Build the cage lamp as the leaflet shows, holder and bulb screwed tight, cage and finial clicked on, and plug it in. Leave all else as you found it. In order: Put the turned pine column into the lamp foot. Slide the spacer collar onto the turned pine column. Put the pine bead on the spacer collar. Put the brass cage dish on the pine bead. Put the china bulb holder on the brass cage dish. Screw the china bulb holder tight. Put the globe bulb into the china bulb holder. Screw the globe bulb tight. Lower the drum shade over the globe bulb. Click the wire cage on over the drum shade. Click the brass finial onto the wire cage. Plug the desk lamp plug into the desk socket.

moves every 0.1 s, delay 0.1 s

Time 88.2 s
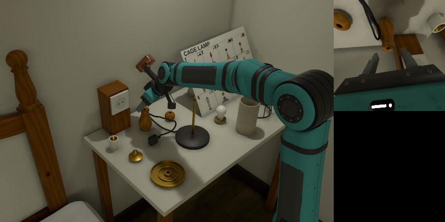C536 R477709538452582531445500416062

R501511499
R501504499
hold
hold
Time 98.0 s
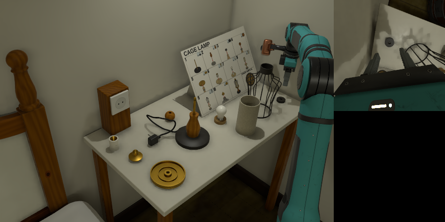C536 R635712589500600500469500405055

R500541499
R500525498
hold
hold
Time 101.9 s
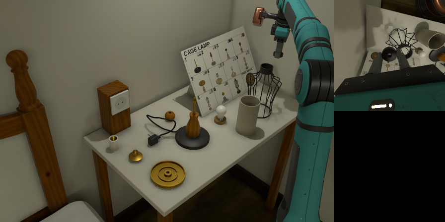C536 R611670574500600500458500409039

R440503461500508500500
R439503461500508500500
R440503461500508501500
R440504461500509501500
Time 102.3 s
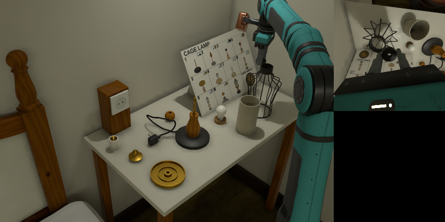C536 R593671563501600500450500413039

R440504461500509501500
R440503461500508501500
R439503461500508501500
R440503461500508501500
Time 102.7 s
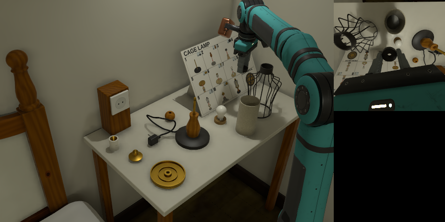C536 R572673550500600500441500419039

R439504461500508500500
R440504461500508500500
R440503461500508501500
R440503461500509501500
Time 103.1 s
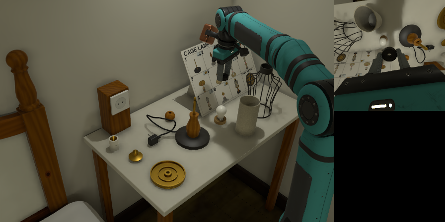C536 R549675536501600500433501426039

R443505463500508501500
R448509467500507501500
R463514476500505501500
R479518486
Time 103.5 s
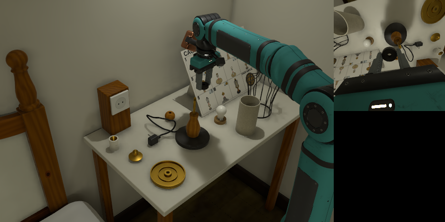C536 R532677525500600500427501432039

R493514494
hold
R500501499
hold
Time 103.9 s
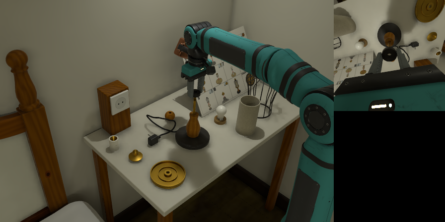C536 R527682522500600500425500434039

hold
hold
R501504499
R502509498
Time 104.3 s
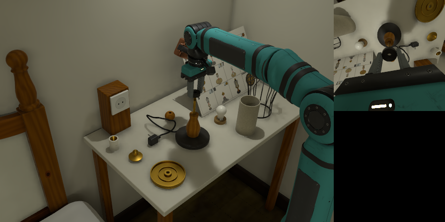C536 R527683522500600500425500433039

R502513498
R501514499
R500521499
R500530499
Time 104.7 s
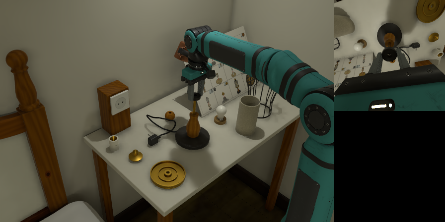C536 R527687521500600500425500433039

R500537499
R500539499
R500532499
R500524499
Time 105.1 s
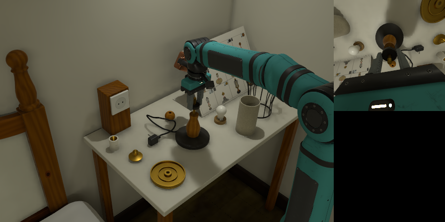C536 R527698522500600500425500433039

R501513499
hold
hold
R500499499
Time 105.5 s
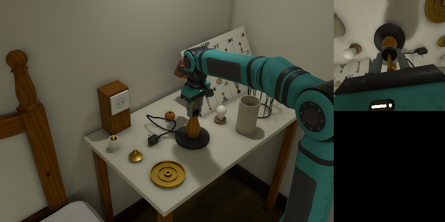C536 R527705521500600500425500433039

hold
R500499499500500500525
hold
hold
hold
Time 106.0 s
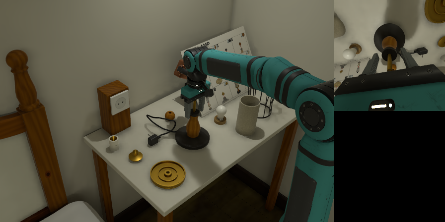C536 R527705521500600500425500433064

R500497499
R500490499
R500480499
R500464499
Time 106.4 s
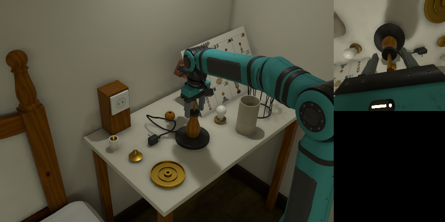C536 R527702521500600500425500434064

R499454501
R491456512
R483470524
R474496536
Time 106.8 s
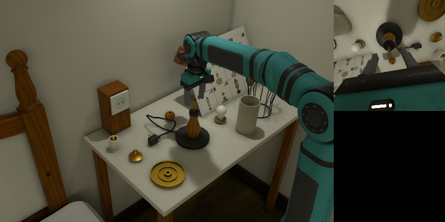C536 R526689523499600501425500433064

R471520541
R469535542
R469540542
R469539542
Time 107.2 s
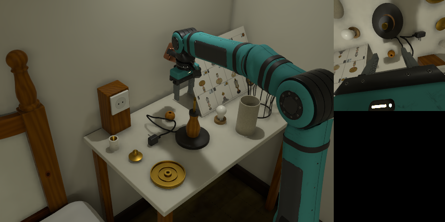C536 R514697539500600500425500433064

R471540540
R475543534
R482546524
R489540514
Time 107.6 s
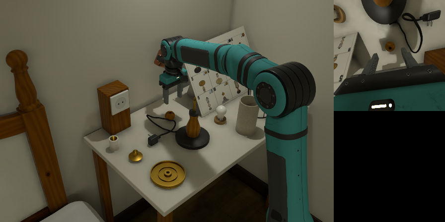C536 R506710551500600500425500434064

R496530505
R499516500
hold
R500501499
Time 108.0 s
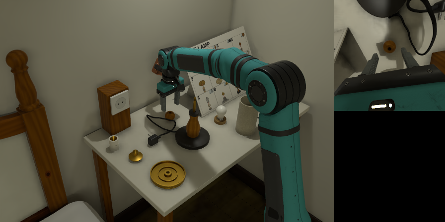C536 R504720553500600500425500434064

hold
hold
R500507499
R500516499
R500525499
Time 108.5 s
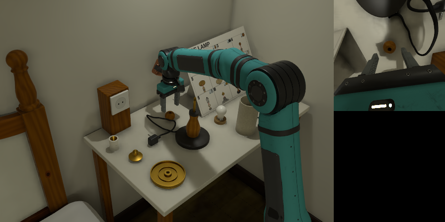C536 R504723553500600500425500434064

R500529499
R501527498
R501523498
R501514498
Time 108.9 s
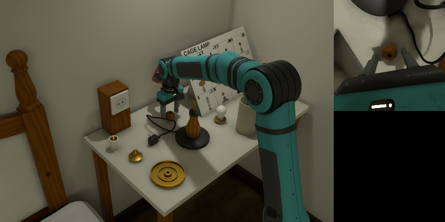C536 R504731553500600500425500434064

R500506499
hold
hold
R500499499
R500499499500500500460
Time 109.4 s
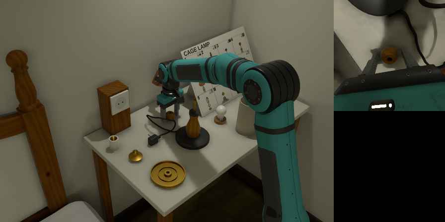C536 R504734553500600500425500434064

R500499499500500500460
R500499499500500500460
R500499499500500500490
R500497499500500500490
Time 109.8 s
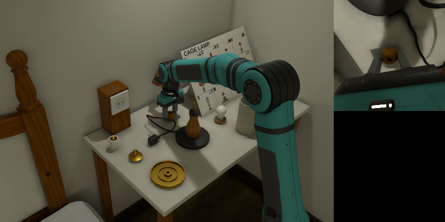C536 R504734553500600500425500434041

R500489499500500500490
R500478499
R501462498
R503448496
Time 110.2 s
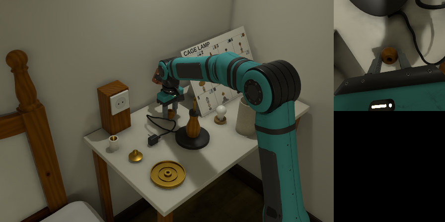C536 R504729553500600500425500434041

R506438491
R510434486
R515436479
R519439472
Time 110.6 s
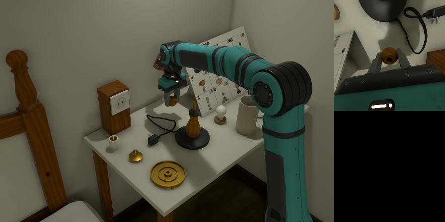C536 R506710550499600500425500434041

R524444465
R527448461
R530453457
R531456455
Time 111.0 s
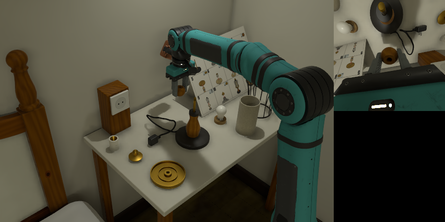C536 R515692539499600500425500433041

R531460455
R530466458
R522484470
R513502482
